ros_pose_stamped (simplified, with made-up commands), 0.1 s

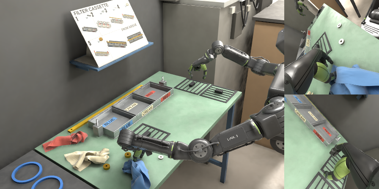R 561 -304 145, 0 0 -100, 99 16 0, 60, tips 15 9 124, 24 84 125, 6 84 125, -10 40 66, -21 39 60. L 569 395 16, 19 0 -98, 3 100 0, 16, tips 15 -25 124, 16 -69 125, 6 -43 74, -10 -40 66, -22 -39 59. Base. Camera -14 1237 915, 48 -74 -48, -85 -52 -5
right_pose: {position: {x: 0.5605, y: -0.3037, z: 0.1446}, orientation: {x: 0.647, y: 0.763, z: 0.003, w: 0.001}}
right_gripper: {position: 0.0598}
right_thumb: {thumb_x: 0.0149, thumb_y: 0.0091, thumb_z: 0.1238}
right_index: {index_x: 0.0238, index_y: 0.0837, index_z: 0.1251}
right_middle: {middle_x: 0.0061, middle_y: 0.0841, middle_z: 0.1248}
right_ring: {ring_x: -0.0099, ring_y: 0.0401, ring_z: 0.0658}
right_little: {little_x: -0.0210, little_y: 0.0388, little_z: 0.0598}
left_pose: {position: {x: 0.5694, y: 0.3945, z: 0.0157}, orientation: {x: 0.017, y: 0.995, z: 0.000, w: 0.097}}
left_gripper: {position: 0.0161}
left_thumb: {thumb_x: 0.0152, thumb_y: -0.0249, thumb_z: 0.1244}
left_index: {index_x: 0.0155, index_y: -0.0690, index_z: 0.1254}
left_middle: {middle_x: 0.0064, middle_y: -0.0430, middle_z: 0.0745}
left_ring: {ring_x: -0.0098, ring_y: -0.0401, ring_z: 0.0659}
left_little: {little_x: -0.0217, little_y: -0.0390, little_z: 0.0593}
base: {forward: 0.0000, left: 0.0000, turn_left: 0.000}

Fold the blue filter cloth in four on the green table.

right_pose: {position: {x: 0.5607, y: -0.3036, z: 0.1446}, orientation: {x: 0.647, y: 0.763, z: 0.002, w: 0.001}}
right_gripper: {position: 0.0602}
right_thumb: {thumb_x: 0.0150, thumb_y: 0.0088, thumb_z: 0.1238}
right_index: {index_x: 0.0238, index_y: 0.0839, index_z: 0.1251}
right_middle: {middle_x: 0.0060, middle_y: 0.0843, middle_z: 0.1248}
right_ring: {ring_x: -0.0100, ring_y: 0.0402, ring_z: 0.0653}
right_little: {little_x: -0.0216, little_y: 0.0387, little_z: 0.0598}
left_pose: {position: {x: 0.5697, y: 0.3955, z: 0.0139}, orientation: {x: 0.017, y: 0.995, z: 0.000, w: 0.097}}
left_gripper: {position: 0.0164}
left_thumb: {thumb_x: 0.0154, thumb_y: -0.0248, thumb_z: 0.1244}
left_index: {index_x: 0.0154, index_y: -0.0689, index_z: 0.1254}
left_middle: {middle_x: 0.0064, middle_y: -0.0431, middle_z: 0.0747}
left_ring: {ring_x: -0.0099, ring_y: -0.0404, ring_z: 0.0657}
left_little: {little_x: -0.0214, little_y: -0.0390, little_z: 0.0593}
